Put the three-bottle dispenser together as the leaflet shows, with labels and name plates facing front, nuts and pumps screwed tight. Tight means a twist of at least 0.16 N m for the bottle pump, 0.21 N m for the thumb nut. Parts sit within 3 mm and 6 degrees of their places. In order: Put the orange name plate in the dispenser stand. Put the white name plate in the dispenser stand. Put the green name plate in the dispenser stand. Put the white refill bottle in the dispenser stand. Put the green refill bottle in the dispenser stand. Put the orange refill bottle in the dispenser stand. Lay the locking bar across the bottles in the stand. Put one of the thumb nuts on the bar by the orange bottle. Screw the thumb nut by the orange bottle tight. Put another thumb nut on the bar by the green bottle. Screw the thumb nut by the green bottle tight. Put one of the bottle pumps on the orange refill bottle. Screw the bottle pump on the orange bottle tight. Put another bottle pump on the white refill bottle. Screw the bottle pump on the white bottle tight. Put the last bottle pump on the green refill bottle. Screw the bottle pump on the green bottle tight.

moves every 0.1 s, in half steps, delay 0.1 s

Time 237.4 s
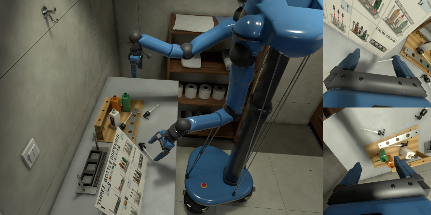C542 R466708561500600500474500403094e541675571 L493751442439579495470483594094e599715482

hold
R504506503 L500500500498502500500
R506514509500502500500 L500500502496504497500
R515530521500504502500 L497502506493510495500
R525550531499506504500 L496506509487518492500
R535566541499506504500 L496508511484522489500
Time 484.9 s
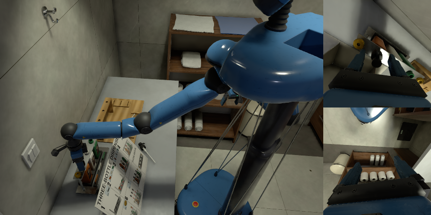C542 R617758548486597520403491477094e670711471 L406748420500600500466500594073e485687432

hold
hold
L500500500500492500500
L500498500500456500500
L500498500500418500500
L500500500500402500500
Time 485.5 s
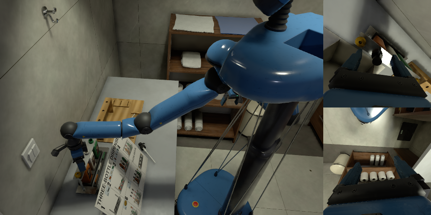C542 R617758548486597520403491477094e670711471 L407747420500600500452500588083e486687432

L500500500500400500500
L500498500500398500500
L500498500500398500500
L500500500500398500500
L500500500500398500500
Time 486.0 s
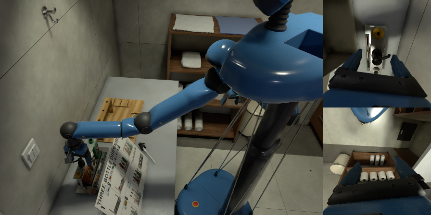C542 R617758548486597520403491477094e670711471 L406747420500600500401500511083e485687432

L500500500500398500500
L500500500500398500500
L501500502500398500500
L501498502500398500500
L500498500500398500500
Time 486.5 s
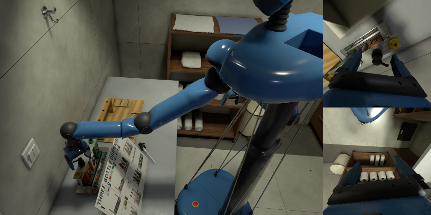C542 R617758548486597520403491477094e670711471 L406747420500600500436500423083e485687432

L502502499500398500460
L502510499500398500500
L500518500500406500460
L500514500500442500500
L500504500500480500460
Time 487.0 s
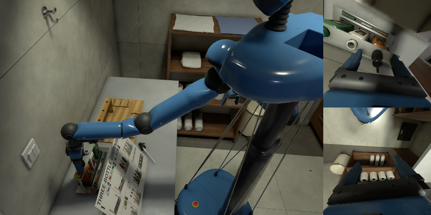C542 R617758548486597520403491477094e670711471 L407748420500600500518500402083e486687432

L501504502502498499460
L499500503500502500467
L500498500500500500500
hold
hold
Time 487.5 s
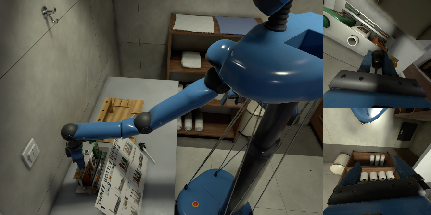C542 R617758548486597520403491477094e670711471 L406749420500600500534500406031e485687432

hold
hold
L500500500500544500500
L500500500500588500500
L500500500500602500500
L500500500500602500500
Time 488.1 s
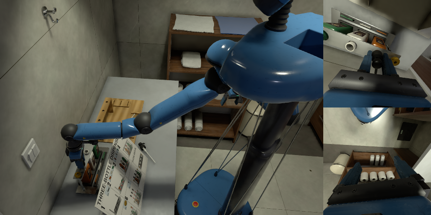C542 R617758548486597520403491477094e670711471 L406750420500600500511500401031e485687432

L500500500500602500500
L500500500500602500500
L500500500500602500500
L500500500500602500500
L500500500500602500500
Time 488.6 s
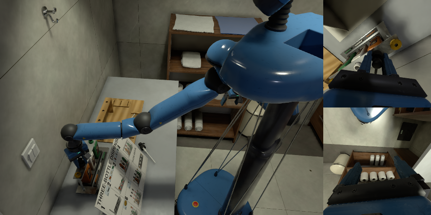C542 R617758548486597520403491477094e670711471 L406750420500600500418500443031e485687432

L500500500500602500500
L500500500500602500500
L501500502500602500500
L501500502500602500500
L500500500500602500500
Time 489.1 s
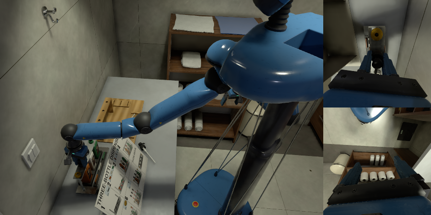C542 R617758548486597520403491477094e670711471 L406750420500600500407501536031e485687432

L500500500502602499500
L500500500502596499519
L500500500500560500500
hold
hold
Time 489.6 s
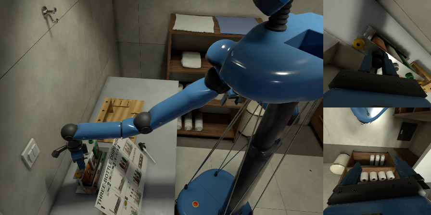C542 R617758548486597520403491477094e670711471 L406750420500600499465501594031e485687432

hold
hold
L500496500502500499516
L500488500
L502480499500500500519
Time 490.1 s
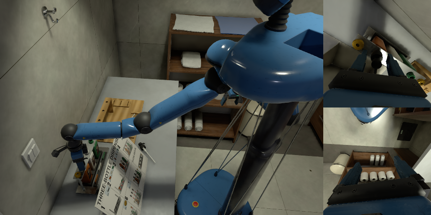C542 R617758548486597520403491477094e670711471 L406750420500600499466501594057e485687432

hold
L500496500
hold
L500498500500494500500
L500498500500456500500
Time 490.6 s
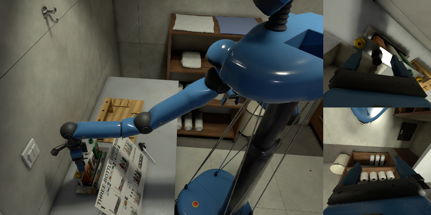C542 R617758548486597520403491477094e670711471 L406747420501600500466500594083e485687432

L500500500500418500500
L500500500500402500500
L500500500498398501500
L500498500498396501500
L501500502500398500500
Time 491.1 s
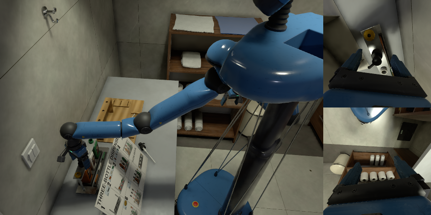C542 R617758548486597520403491477094e670711471 L406747420500600500412500548083e485687432

L500500500500398500500
L500500500500398500500
L502498499500398500500
L502498499500398500500
L500500500500398500500
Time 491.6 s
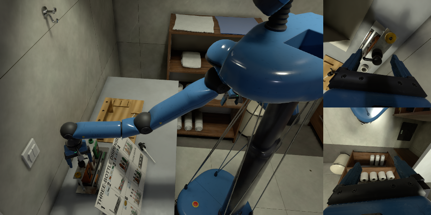C542 R617758548486597520403491477094e670711471 L406747420500600500411500454083e485687432

L500500500500398500500
L500500500500398500500
L500500500500398500500
L500500500500398500500
L500500500500398500460
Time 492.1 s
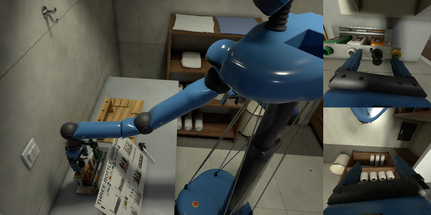C542 R617758548486597520403491477094e670711471 L406747420500600500489500401083e485687432

L500510500500398500500
L501518502500404500460
L501512502500440500460
L500504500500480500460
L502500499500498500469
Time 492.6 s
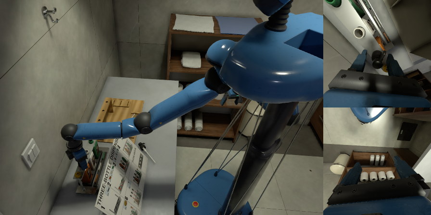C542 R617758548486597520403491477094e670711471 L406750420500600500567500426050e485687432

hold
hold
L500498500
hold
hold
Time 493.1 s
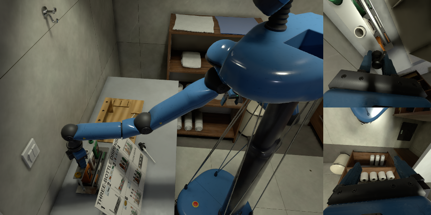C542 R617758548486597520403491477094e670711471 L406750420500600500568500427031e485687432

L500498500500544500500
L500500500500588500500
L500500500500602500500
L500498500500602500500
L500498500500602500500
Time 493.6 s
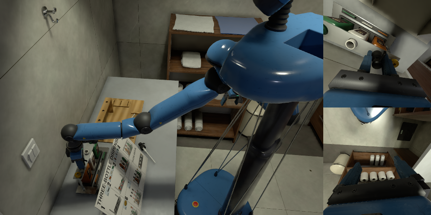C542 R617758548486597520403491477094e670711471 L406750420500600500512500401031e485687432

L500498500500602500500
L500500500500602500500
L500500500500602500500
L500498500501602502500
L500498500501604502500
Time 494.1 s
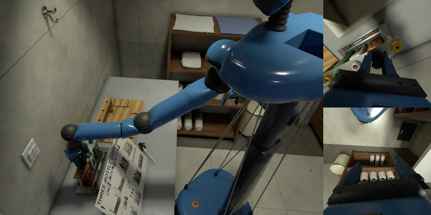C542 R617758548486597520403491477094e670711471 L406750420501600500424500434031e485687432

L500500500500602500500
L500500500500602500500
L501500502500604500500
L501498502500602500500
L500498500502602499500
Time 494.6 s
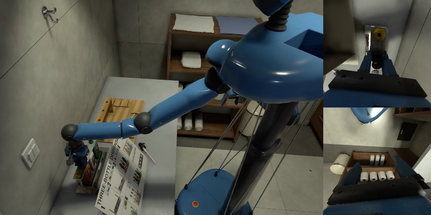C542 R617758548486597520403491477094e670711471 L406750420500600499402500518031e485687432

L500498500502602499500
L500498500500602500500
L501500502500596500519
L501498502500560500500
hold
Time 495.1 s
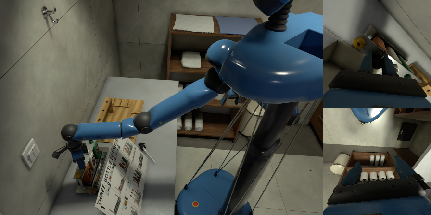C542 R617758548486597520403491477094e670711471 L406750420500600499463501593031e485687432

hold
L502500499502500499500
hold
L500498500500500500516
L500488500
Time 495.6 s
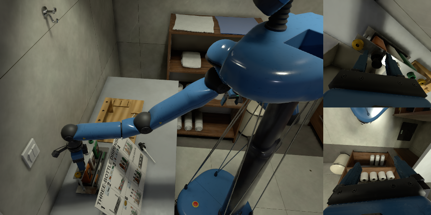C542 R617758548486597520403491477094e670711471 L407750420501600500466500594050e485687432

L500480500500500500519
L502486499
hold
hold
L500500500500492500500
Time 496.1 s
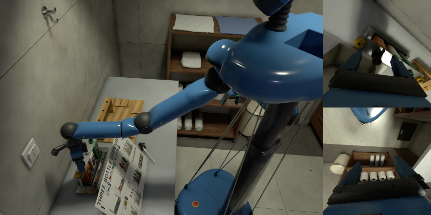C542 R617758548486597520403491477094e670711471 L407747420500600500466500594083e485687432

L500500500500456500500
L500500500500418500500
L500498500500402500500
L500498500500398500500
L500500500498398501500
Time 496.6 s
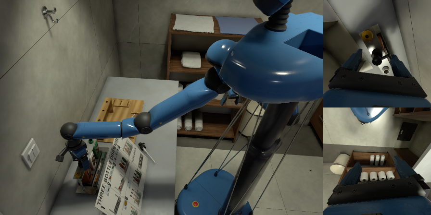C542 R617758548486597520403491477094e670711471 L406747420500600500418500557083e485687432

L500500500498398501500
L500500500500398500500
L500500500500398500500
L500498500500398500500
L501498502500398500500
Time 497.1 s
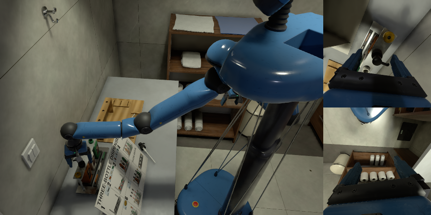C542 R617758548486597520403491477094e670711471 L406748420500600500407500463083e485687432

L500500500500400500500
L500500500500400500500
L500498500500398500500
L502500499500398500500
L502500499500398500500
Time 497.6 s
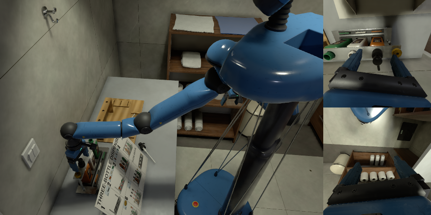C542 R617758548486597520403491477094e670711471 L406747420500600500479500402083e485687432

L500500500500398500500
L500498500500398500500
L500498500500398500500
L500500500500398500500
L500500500500398500500
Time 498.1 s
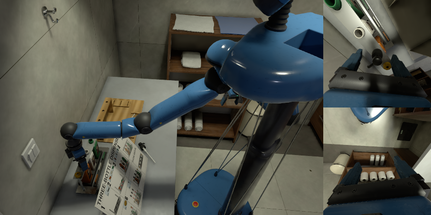C542 R617758548486597520403491477094e670711471 L406747420500600500562500422083e485687432

L500500500500398500500
L500498500500400500500
L500498500500398500500
L500500500498398501500
L500500500498398501500
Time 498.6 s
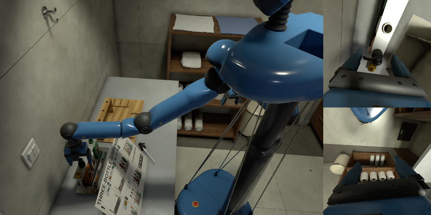C542 R617758548486597520403491477094e670711471 L406747420500600500598500518083e485687432

L501500502500398500500
L502500499500398500500
L502500499500400500460
L500510500500398500500
L500518500500404500460
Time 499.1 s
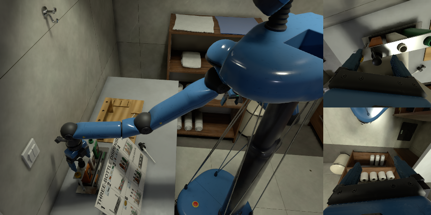C542 R617758548486597520403491477094e670711471 L407748420500600500549500587083e485687432

L500512500500442500500
L505510502500480500460
L504508505502498499460
hold
L500498500500500500500
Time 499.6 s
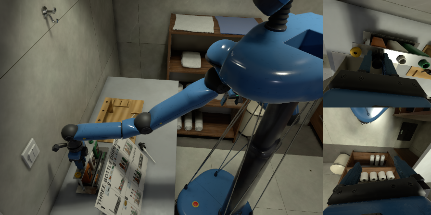C542 R617758548486597520403491477094e670711471 L407750420500600500505500600031e485687432

hold
hold
L500498500500546500500
L500498500500592500500
L500498500500606500500
L500498500500606500500
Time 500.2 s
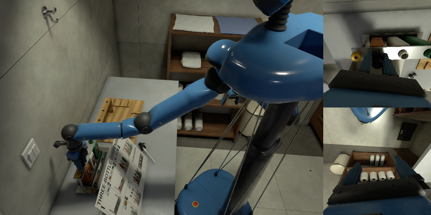C542 R617758548486597520403491477094e670711471 L407750420500600500539500592031e485687432

L500498500500606500500
L500498500502606499500
L500498500502608499500
L500498500503608501500
L501498502501606502500
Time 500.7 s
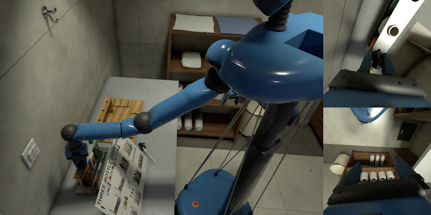C542 R617758548486597520403491477094e670711471 L406751420501600500599499515031e485687432

L501498502500606500500
L501498502500608500500
L500498500502608499500
L500498500502606499500
L501498502502602499500
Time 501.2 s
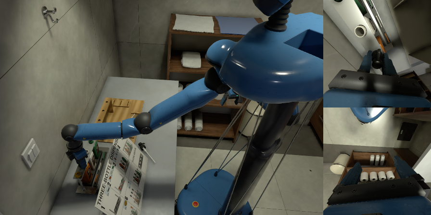C542 R617758548486597520403491477094e670711471 L406751420500600500564499423031e485687432

L501498502500584500500
L501498502500562500500
L501498502502554499500
L500498500502552499500
L500498500500552500500
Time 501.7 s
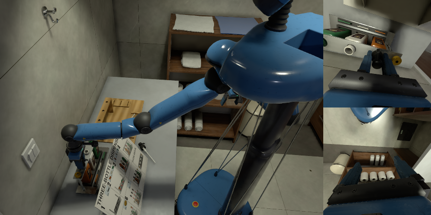C542 R617758548486597520403491477094e670711471 L406751420501600500495500400031e485687432

L500498500501552502500
L500498500501552502500
L502498499500550500500
L502498499500532500500
L501498502500512500500
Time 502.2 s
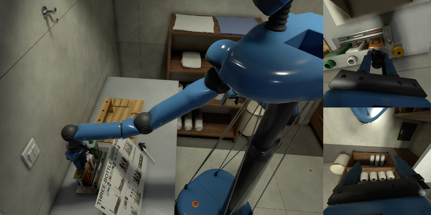C542 R617758548486597520403491477094e670711471 L406751420500600500451500413032e485687432

hold
hold
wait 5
L501498502500502500512
hold
hold
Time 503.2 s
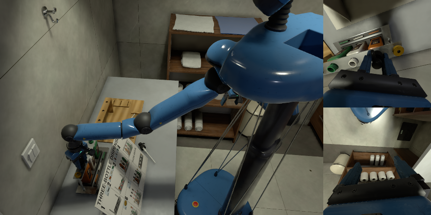C542 R617758548486597520403491477094e670711471 L406751420500600500447500415031e485687432

hold
L500498500500482500500
L500500500500444500500
L500500500500418500500
L500500500500412500500
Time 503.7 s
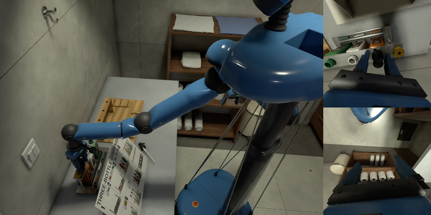C542 R617758548486597520403491477094e670711471 L406750420500600500464500407043e485687432

L500500500500412500500
L502498499500412500500
L502498499500432500500
L500500500500468500500
hold
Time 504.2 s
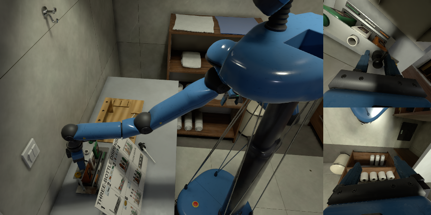C542 R617758548486597520403491477094e670711471 L407750420500600500541500409043e485687432

hold
L500498500500500500460
L500498500500500500460
L500500500500500500460
hold
L500498500500500500460
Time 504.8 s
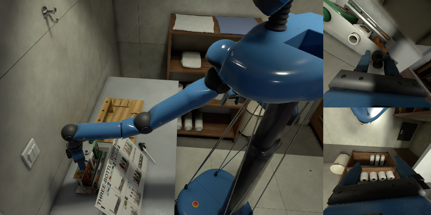C542 R617758548486597520403491477094e670711471 L406751420501600500544500410034e485687432

L500498500
hold
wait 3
L500498500500520500500
L500498500500540500500
L500498500500546500500
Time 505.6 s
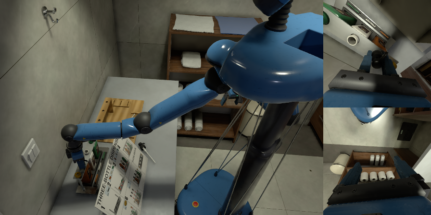C542 R617758548486597520403491477094e670711471 L406751420501600500535500406032e485687432

L501498502501546502500
L501498502501548502500
L500498500500548500500
L500498500500548500500
L500500500500544500500
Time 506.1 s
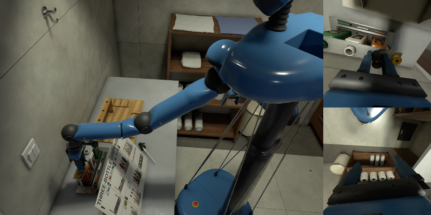C542 R617758548486597520403491477094e670711471 L406750420500600499492500400032e485687432

L501500502502528499500
hold
L501500502500502500500
hold
hold
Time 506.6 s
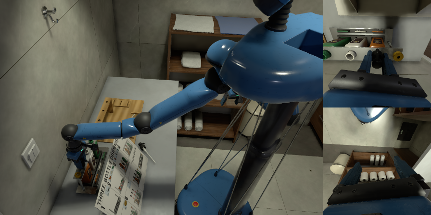C542 R617758548486597520403491477094e670711471 L406750420500600500476500403031e485687432

hold
hold
L500500500
hold
L500502500
hold
hold
L500502500500494500500
L500502500500488500513
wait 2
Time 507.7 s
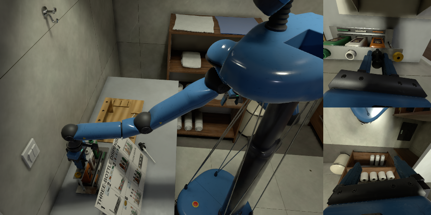C542 R617758548486597520403491477094e670711471 L407750420500600500480500402031e485687432

hold
hold
hold
hold
hold
L500486500
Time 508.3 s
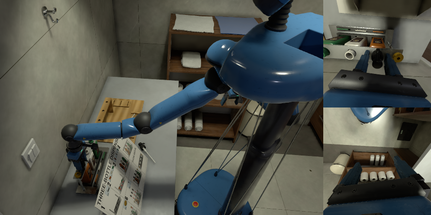C542 R617758548486597520403491477094e670711471 L406751420500600500481500402044e485687432

L502470504501500502500
L504448514501508506500
L510434531501518513500
L518436558501528522500
L528452584499536527500
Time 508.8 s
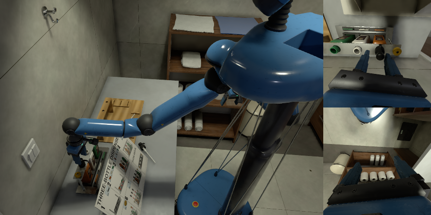C542 R617758548486597520403491477094e670711471 L407740423495600500475499403044e489692434

L534472597497540530500
L534486601495540531500
L532498602493542528500
L534506601492544526500
L537512602490546522500
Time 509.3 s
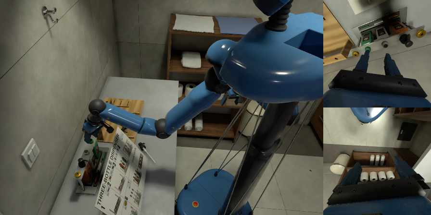C542 R617758548486597520403491477094e670711471 L416733449468595503444484419044e507710445

L538514601488546517500
L539516603489546510500
L541520602490548502500
L543524601491550495500
L544528599495550489500
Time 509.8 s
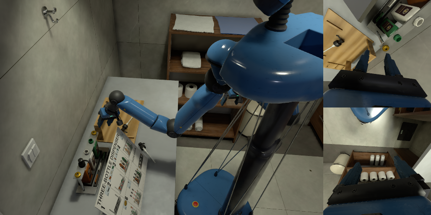C542 R617758548486597520403491477094e670711471 L426737477459591511417468453044e521717453

L542536595500550482500
L541544587503552479500
L536562567507552477500
L528580546509550476500
L522592532512548474500
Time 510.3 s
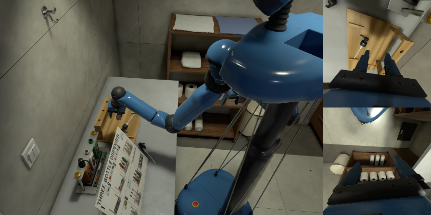C542 R617758548486597520403491477094e670711471 L438749502483595525401483499044e519715459

L520594528516544477500
L516580525516536482500
L515562522511526486500
L509542515507514492500
L507526510505508497500
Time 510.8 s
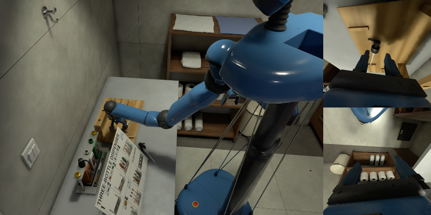C542 R617758548486597520403491477094e670711471 L443772510514592537407500536044e509709461

L504510505
L502502499500500500500
hold
hold
hold
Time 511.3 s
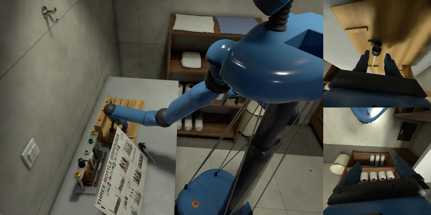C542 R617758548486597520403491477094e670711471 L444775511517591539408500539044e508708462

L502506504502500499500
L505514506
L510524511502500499500
L509534515
L508534516
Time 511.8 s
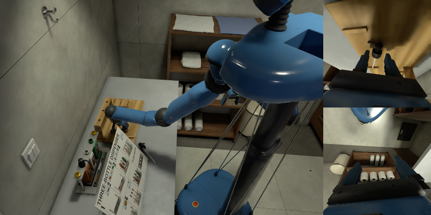C542 R617758548486597520403491477094e670711471 L445780513517590540408500539044e508708462

L506526513
L503518507
L502512504
hold
hold
